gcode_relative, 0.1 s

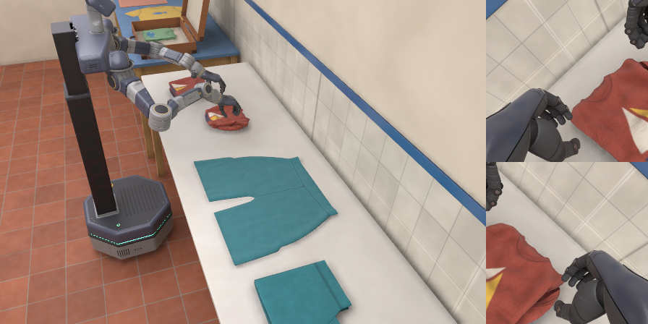R 573 -267 102, 18 5 -98, 97 14 18, 32, tips 15 24 124, 21 70 125, 4 70 125, -13 71 122, -28 73 109. L 582 -46 102, 18 -8 -98, -94 28 -19, 31, tips 15 -24 124, 21 -70 125, 4 -70 125, -13 -71 122, -28 -73 109. Base. Camera -66 -1987 1226, 30 73 -62, 93 -37 1

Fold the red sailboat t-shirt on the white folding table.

T1 G91 G1 X7.7 Y-1.4 Z-0.2 A0.1 B0.6 C-0.7 S27.6
T1 M100 (thumb) 0.2 7.0 0.0
T1 M100 (index) 0.0 -3.4 0.0
T1 M100 (middle) -1.0 -2.2 0.0
T2 G91 G1 X8.6 Y0.6 Z0.1 A0.7 B0.8 C0.5 S31.4
